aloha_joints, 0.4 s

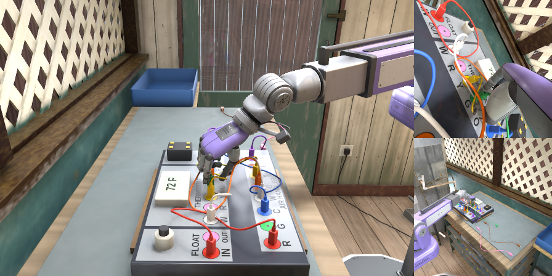R joints -22 84 99 -14 -44 0, 708 241 77, 14 -19 -97, 91 41 5, 10, tips 16 26 121, 15 67 123, 6 36 87, -9 32 80, -18 32 70. Torso joints 686. Base. Camera 738 908 467, -2 -92 -40, -100 2 0
[-0.390, 1.474, 0.099, -0.237, -0.773, 0.007, 0.11, 0.016, 0.026, 0.121, 0.015, 0.067, 0.123, 0.006, 0.036, 0.087, -0.009, 0.032, 0.080, -0.018, 0.032, 0.070, 0.686, 0.000, 0.000, 0.000]

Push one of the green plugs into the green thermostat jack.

[-0.396, 1.563, 0.094, -0.236, -0.872, 0.002, 0.12, 0.014, 0.026, 0.123, 0.016, 0.066, 0.123, 0.006, 0.036, 0.088, -0.009, 0.032, 0.079, -0.017, 0.033, 0.071, 0.686, 0.000, 0.000, 0.000]
